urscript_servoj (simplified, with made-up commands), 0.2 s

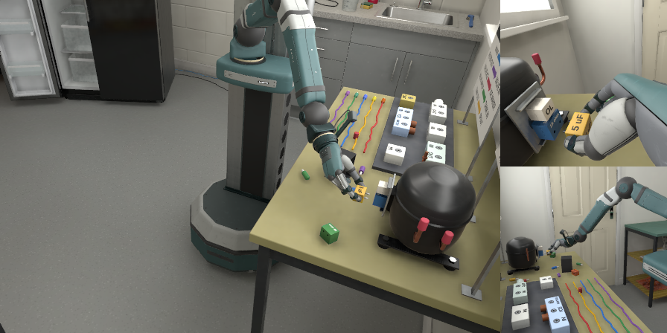R joints -42 53 87 -22 66, 595 539 77, 7 81 -59, 100 -8 1, 18, tips 15 24 124, 14 69 125, 6 45 63. Torso joints 628. Base. Camera 1388 559 643, -77 -30 -57, -40 92 5
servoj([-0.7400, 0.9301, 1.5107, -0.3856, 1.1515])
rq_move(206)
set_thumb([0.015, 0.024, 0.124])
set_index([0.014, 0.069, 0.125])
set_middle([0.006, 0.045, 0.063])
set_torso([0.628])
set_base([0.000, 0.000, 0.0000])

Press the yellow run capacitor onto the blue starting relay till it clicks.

servoj([-0.7408, 0.9334, 1.5080, -0.3859, 1.1522])
rq_move(247)
set_thumb([0.018, 0.051, 0.114])
set_index([0.019, 0.042, 0.115])
set_middle([0.006, 0.045, 0.064])
